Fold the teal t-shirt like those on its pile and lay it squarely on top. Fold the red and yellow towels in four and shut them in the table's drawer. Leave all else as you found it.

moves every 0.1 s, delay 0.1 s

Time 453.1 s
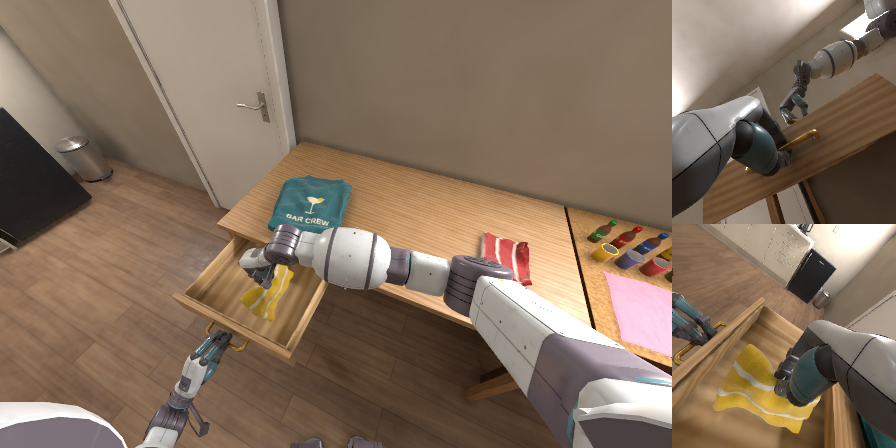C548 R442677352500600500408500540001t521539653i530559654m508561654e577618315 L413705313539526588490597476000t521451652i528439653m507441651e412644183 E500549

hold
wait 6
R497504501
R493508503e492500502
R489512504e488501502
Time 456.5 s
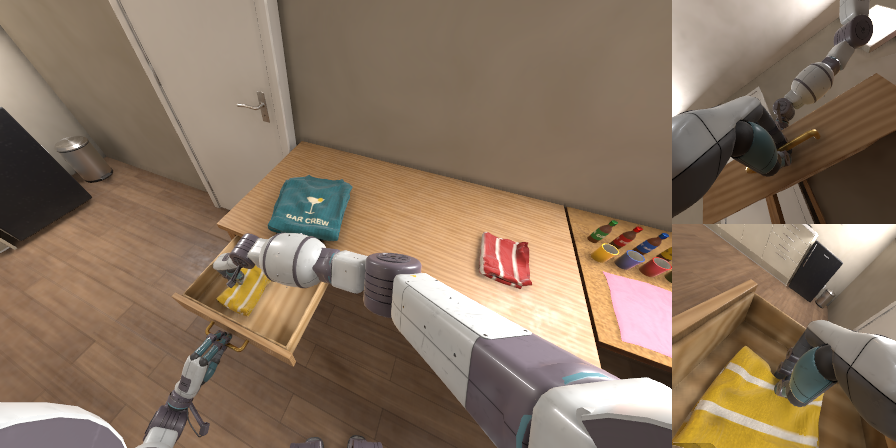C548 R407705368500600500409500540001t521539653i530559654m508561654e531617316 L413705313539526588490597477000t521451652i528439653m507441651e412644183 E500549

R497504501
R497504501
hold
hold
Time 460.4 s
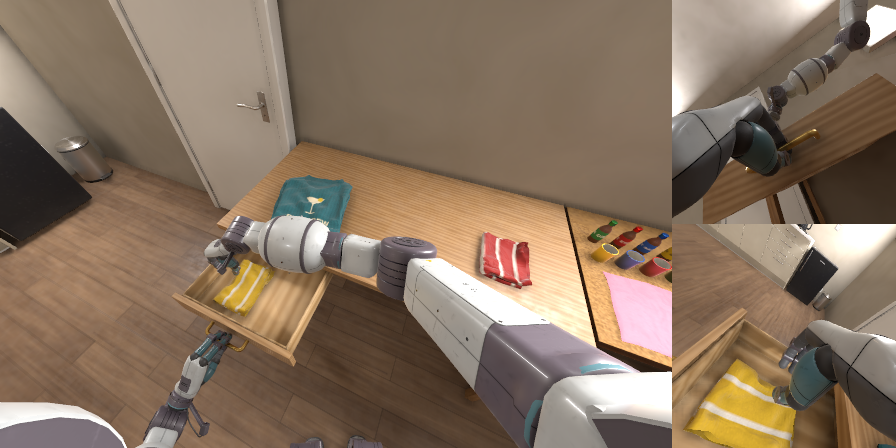C548 R408683367499600500409499540035t521530653i530586655m506586654e539610323 L413705313539526588490597476000t521451652i528438653m507441651e412644183 E500549

R515470494
R518471494
R520473493
R523474493
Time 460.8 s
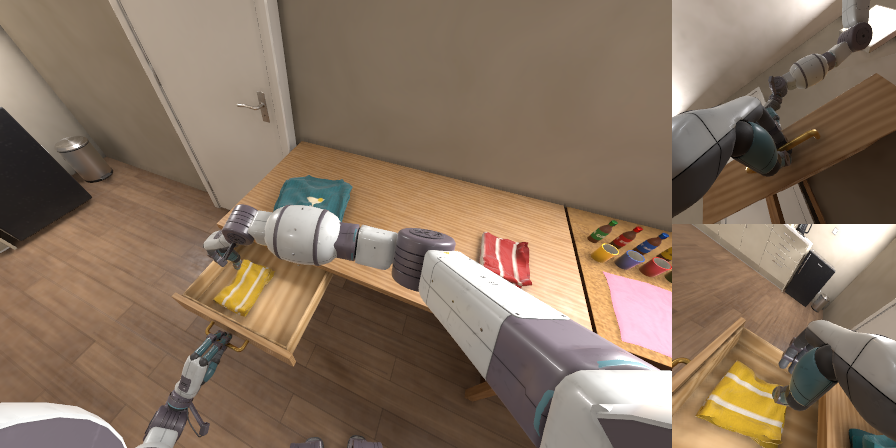C548 R414670365499600501409499540035t521530653i530586655m506586654e548607326 L413705313539526588490597477000t521451652i528439653m507441651e412644183 E500549

R524476492e527490506
R526478493
R525481492
R525485492
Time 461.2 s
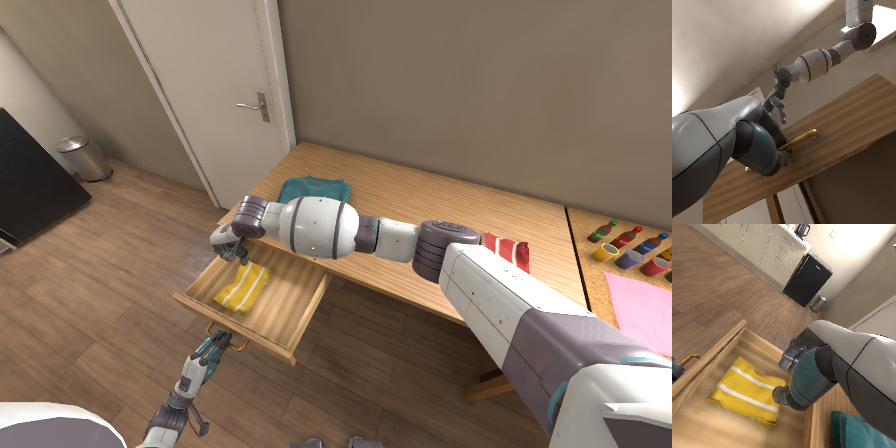C548 R424660362499600501409499540035t521530653i530586655m506586654e560604328 L413705313539526588490597477000t521451652i528439653m507442651e412644183 E500549

R523486492
R521488494
R517490495
R511494497
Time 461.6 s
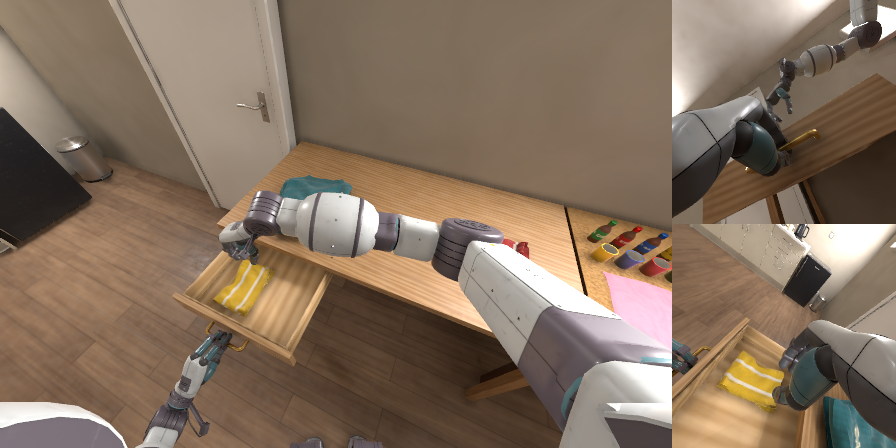C548 R434655359499600500409499540035t521530653i530586655m506586654e570603328 L413705313539526588490597477000t521451652i528439653m507442651e412644183 E500549

hold
hold
hold
R509497498t500502500i500498500m500499500
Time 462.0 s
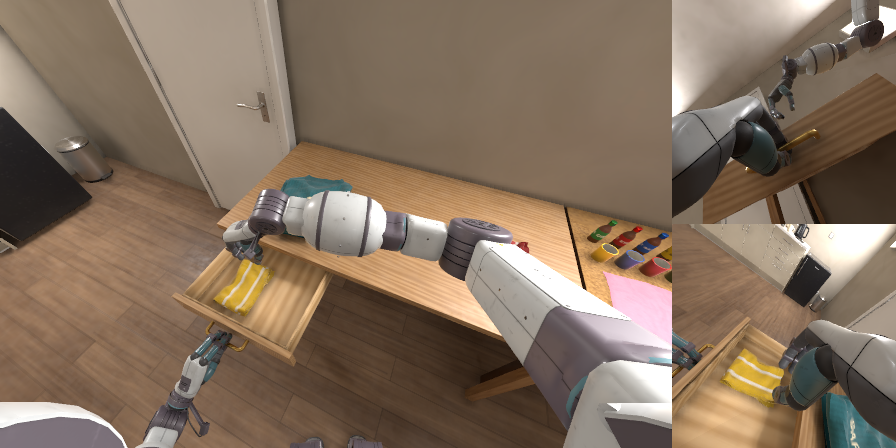C548 R436653358499600500409499540035t521530653i530586655m506586654e573602328 L413705313539526588490597477000t521451652i528439653m507442651e412644183 E500549

R519495496i500499500m500501500
R527494496t501507499i500496499m500499500
R528494495t500501500i500499500e527494497
R530493495t500501500m500500501
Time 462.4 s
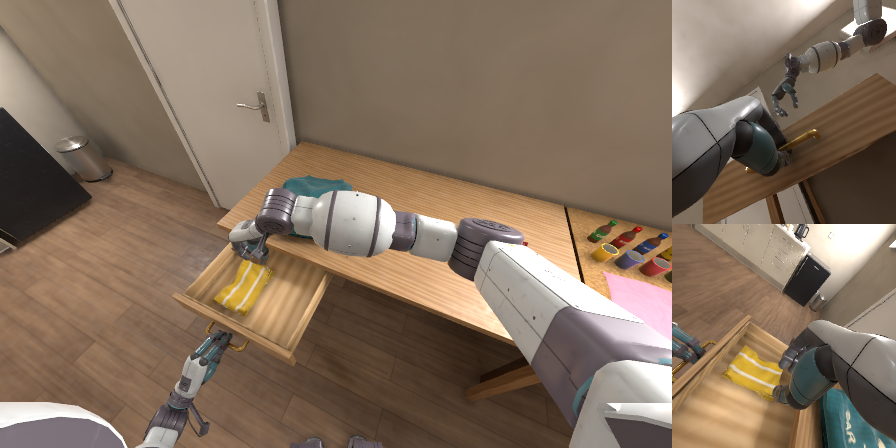C548 R441652357500600500409499540033t521532653i530584655m506586654e579602327 L413705313539526588490597477000t521451652i528439653m507442651e412644183 E500549

R532493495t500506499i500496500m500498500
R534493496t500499500i500499500m500499500
R536493496t500501500i500499500
R538492496t500496501i500502500m500499500
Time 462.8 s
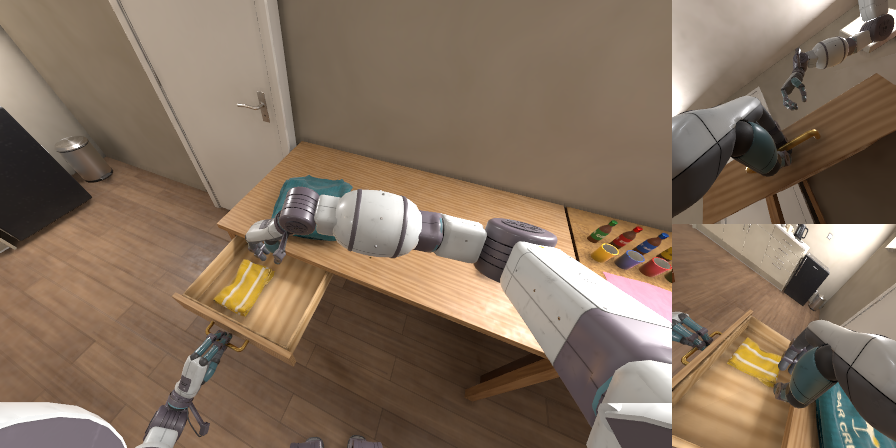C548 R456649355499600500409499540025t522537652i530581654m506584654e592599324 L413705313539526588490597477000t521451652i528439653m507442651e412644183 E500549

R540493496e537488489
R542493497
R544493497t500499500m500499500
R545493497
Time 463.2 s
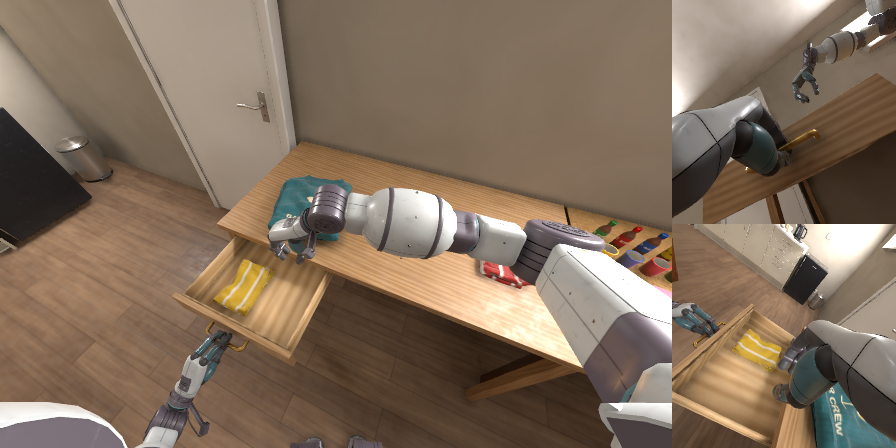C548 R470646354499600501409499540029t522534653i530582654m506584654e607595320 L413705313539526588490597477000t521451652i528439653m507442651e412644183 E500549

R546494498
R547495498
R549496498e540482478
R550496499e540480476
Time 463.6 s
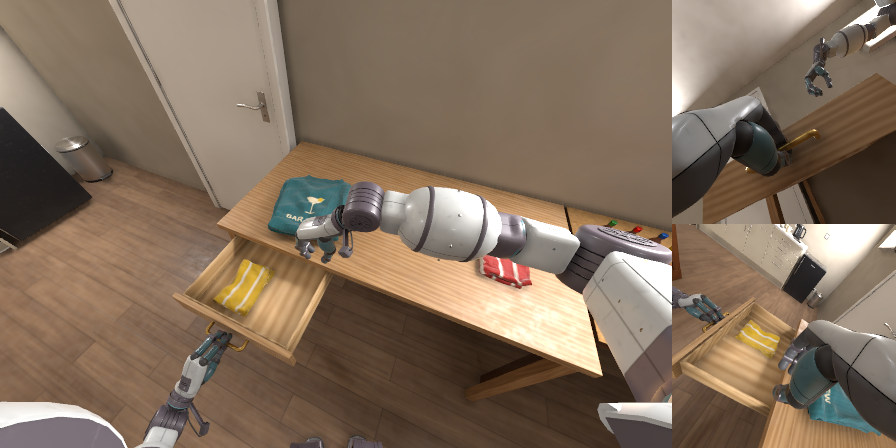C548 R488644353499600501408499540029t522533653i530583654m506583654e624590311 L413705313539526588490597477000t521451652i528439653m507442651e412644183 E500549

R551497500e538480473
R551497500
R552499500
R554501501
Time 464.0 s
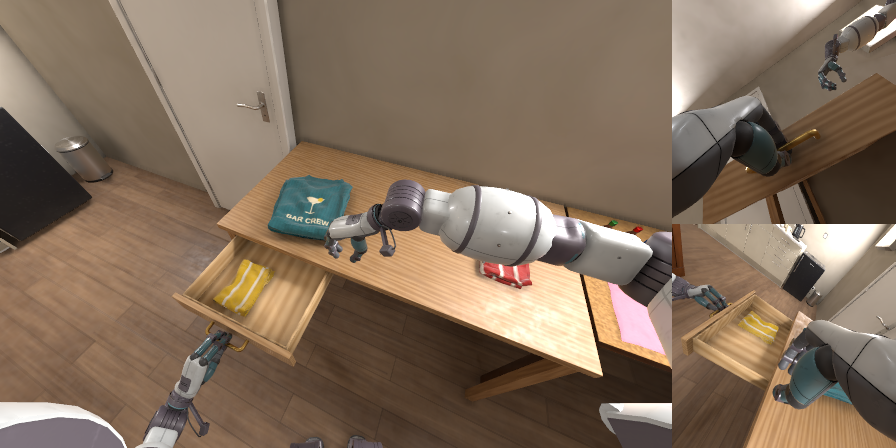C548 R511642353499600501408499540029t522533653i530583654m506583654e640582300 L413705313539526588490597477000t521451652i528439653m507442651e412644183 E500549

R555501503
R556501505
R557502506
R558503508e523478470
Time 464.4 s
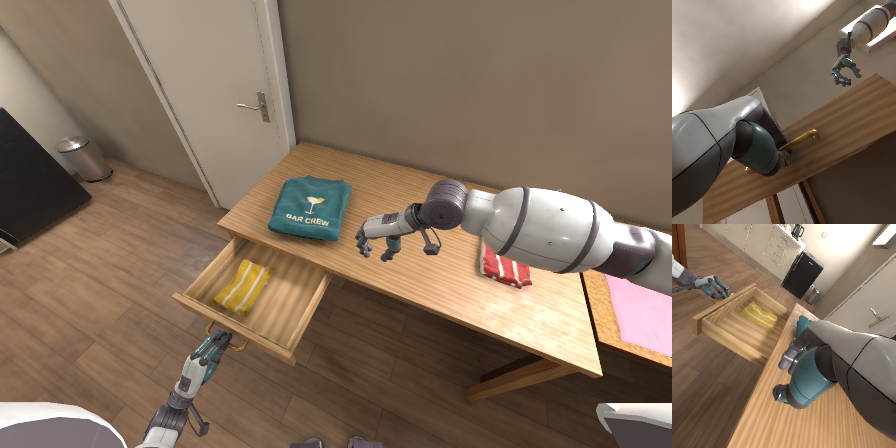C548 R531642353499600501408499540029t522533653i530583654m506583654e653575286 L413705313539526588490597477000t521451652i528439653m507442651e412644183 E500549

R558503509
R558504511
R557505511
R556505512
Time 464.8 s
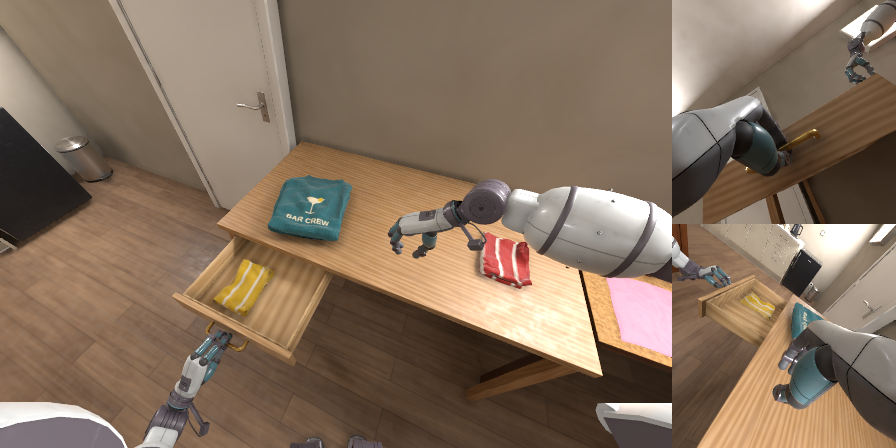C548 R557643358499600501408499540029t522533653i530583654m506583654e662567274 L413705313539526588490597477000t521451652i528439653m507442651e412644183 E500549

R556505513
R554505514
R553506514e505492490
R550507514e503494495
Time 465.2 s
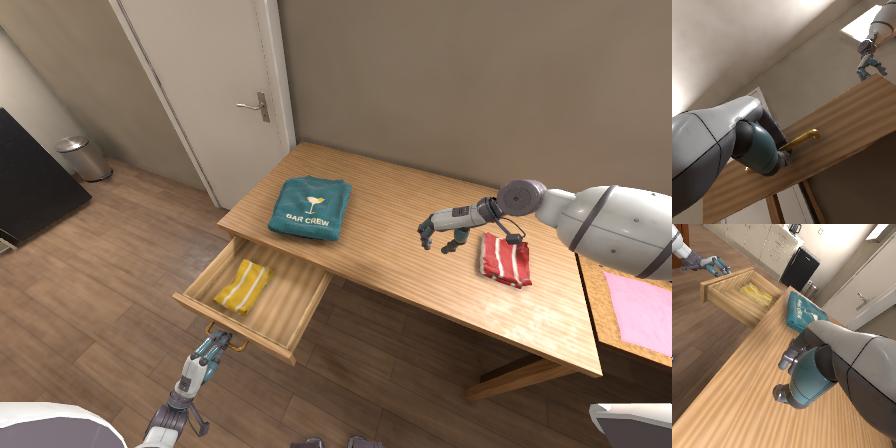C548 R580645363499600500408499540029t522533653i530583654m506583654e666563266 L413705313539526588490597477000t521451652i528439653m507442651e412644183 E500549

R549507514
R546509512
R544508513
R541507513
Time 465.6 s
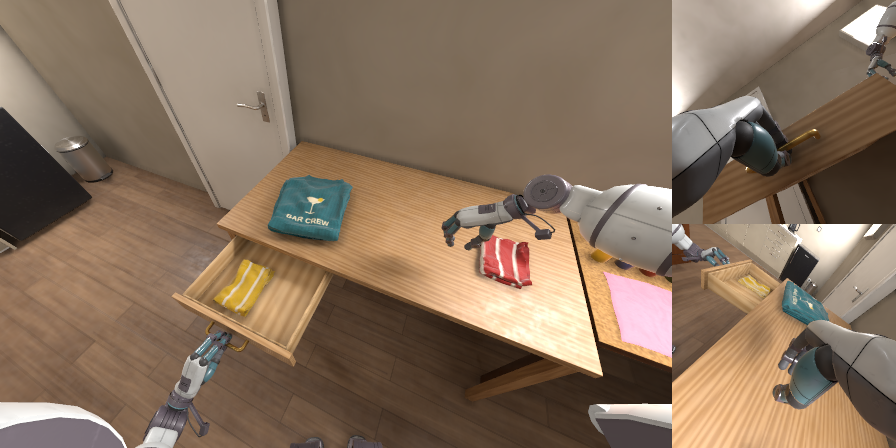C548 R600648369499600500408499540029t522533653i530583654m506583654e667562263 L413705313539526588490597476000t521451652i528439653m507442651e412644183 E500549

R538508512
R535508511
R533508511
R530510510e497503508
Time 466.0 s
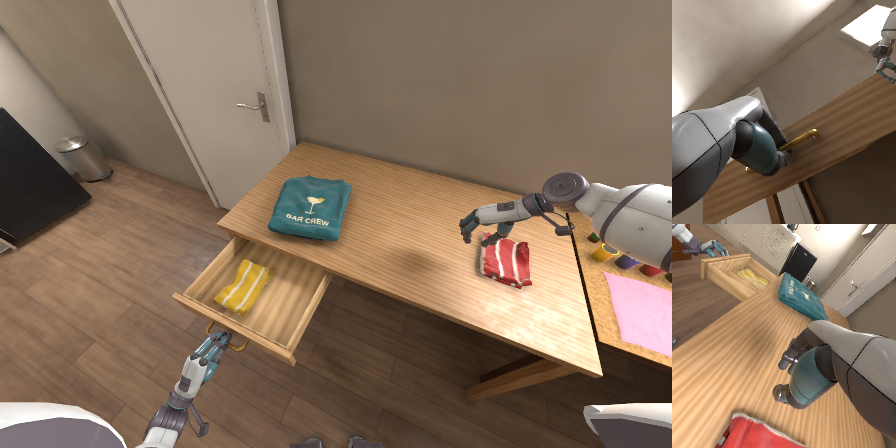C548 R616651374499600500408499540029t522533653i530583654m506583654e666564264 L413705313539526588490597476000t521451652i528439653m507442651e412644183 E500549

R527513510
R524517509
R522521508
R520523508
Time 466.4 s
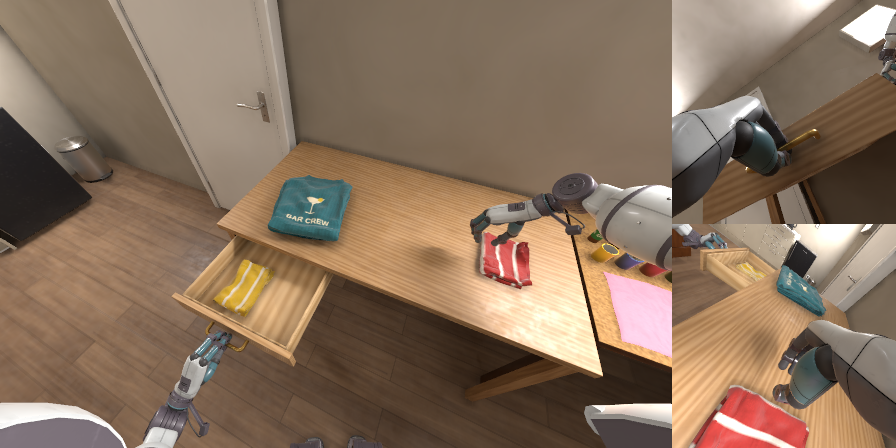C548 R628657378499600500408499540029t522533653i530583654m506583654e665566267 L413705313539526588490597476000t521451652i528439653m507442651e412644183 E500549

R518524508
R516523507
R513520506
R509511504
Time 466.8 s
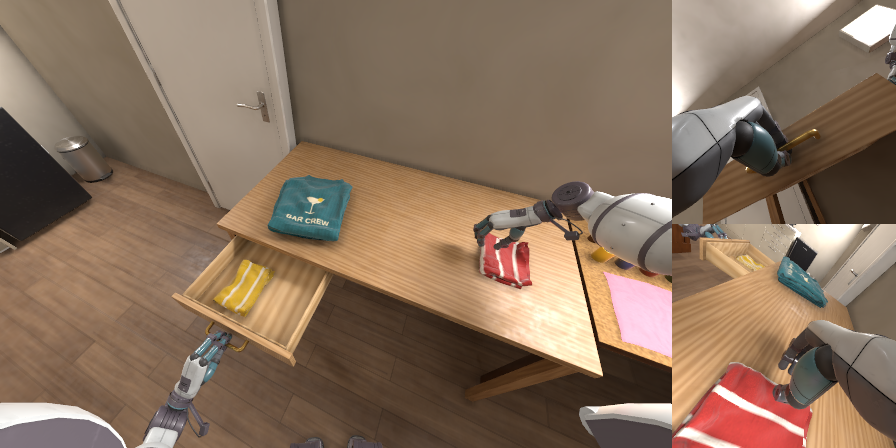C548 R634665381499600500408499540029t522533653i530583654m506583654e661572272 L413705313539526588490597476000t521451652i528439653m507442651e412644182 E500549

hold
hold
hold
R500503499
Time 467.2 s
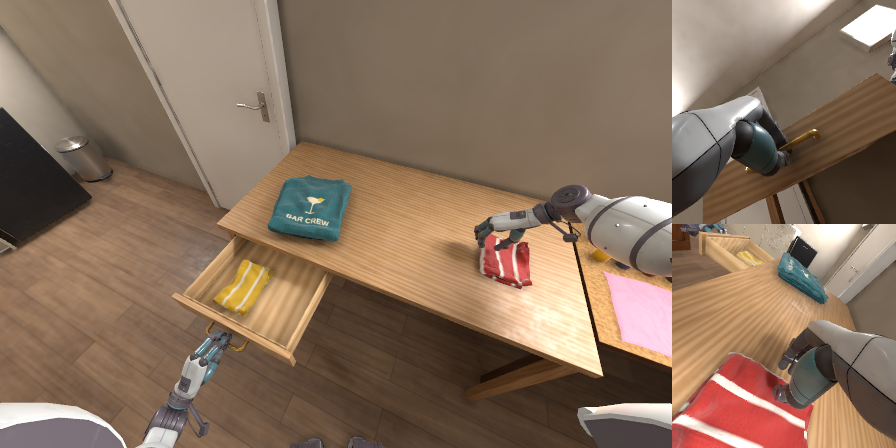C548 R637669383500600500408499540029t522533653i530583654m506583654e660574273 L413705313539526588490597477000t521451652i528439653m507442651e412644182 E500549

R500506499
R499508498
R499508498
R500510498
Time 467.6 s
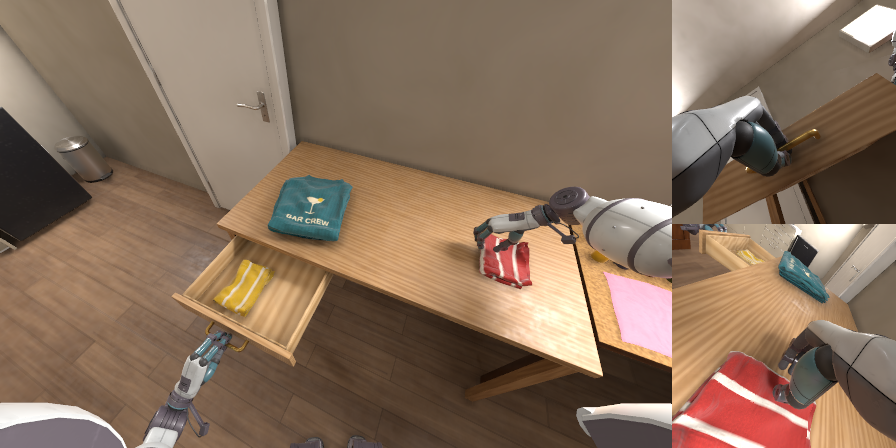C548 R637671382500600500409500540029t522533653i530583654m506583654e660575273 L413705313539526588490597477000t521451652i528439653m507442651e412644182 E500549

R500510499e498502503
R499510499
R499509499
R499509498
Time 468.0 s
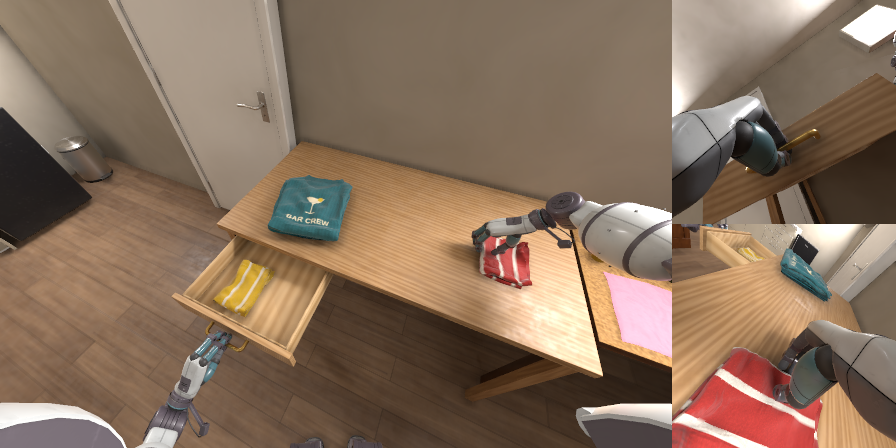C548 R637675382500600500409500540029t522533653i530583654m506583654e659576274 L413705313539526588490597477000t521451652i528439653m507442651e412644182 E500549

R500506498
R500505498
hold
hold
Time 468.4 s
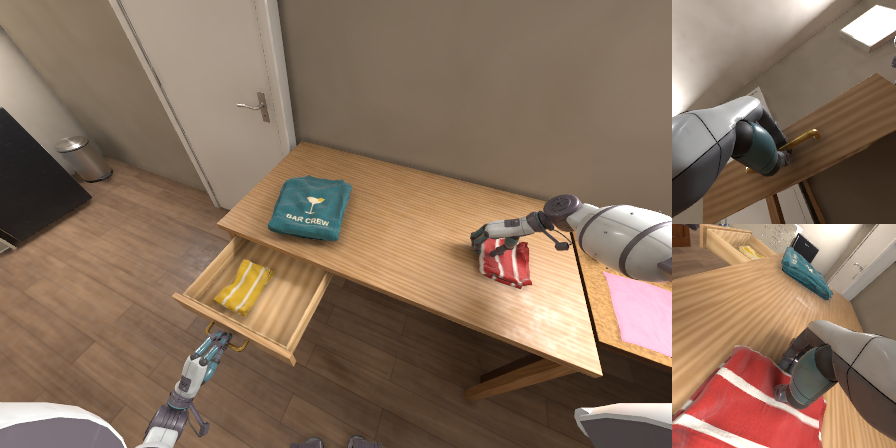C548 R637677382500600501409500540029t521534653i530583654m506583654e659577275 L413705313539526588490597477000t521451652i528439653m507442651e412644183 E500549

R501504499t501503500i500498500m500497500
R502504499t501504500i500496500m500495500
R502504498
Rt501503500i500496500m500495500
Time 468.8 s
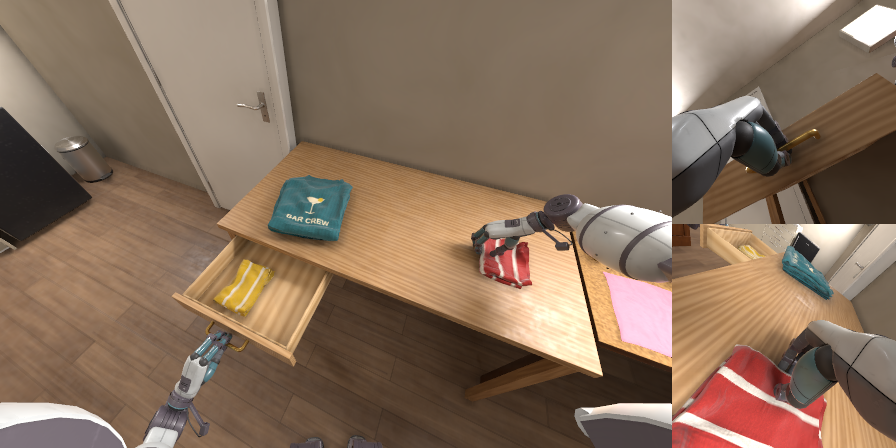C548 R638677382501600500409501540025t521535653i530581654m506580654e659577275 L413705313539526588490597476000t521451652i528438653m507442651e412644183 E500549

R501504499t501503500i500496500m500495500
R502504499t501503500i500495500m500495500
R502504498t501504500i500495500m500495500
R502504498i500494500m500494500
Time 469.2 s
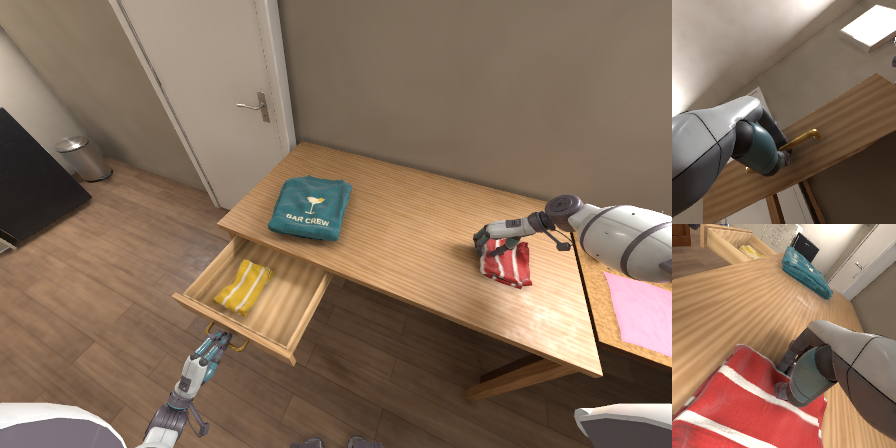C548 R638677381501600500409500540018t521537653i530577655m506575655e659577274 L413705313539526588490597476000t521451652i528438653m507442651e412644183 E500549

R503505498t501504500i500494499m500494499
Rt501504500i500493499m500493499
R502505498t500504500i500493499m500494499
R502505498t500499500i500494500m500494500
